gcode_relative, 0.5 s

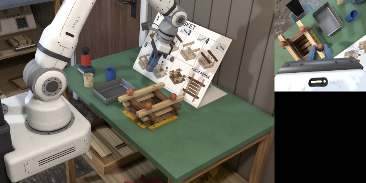R 493 8 158, -31 19 -93, 50 86 1, 25. Base. Camera -320 -975 828, 52 68 -53, 81 -59 3

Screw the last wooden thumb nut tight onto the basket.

G91 G1 X-0.8 Y-17.4 Z-35.6 A0.2 B0.2 C6.3 S1.3
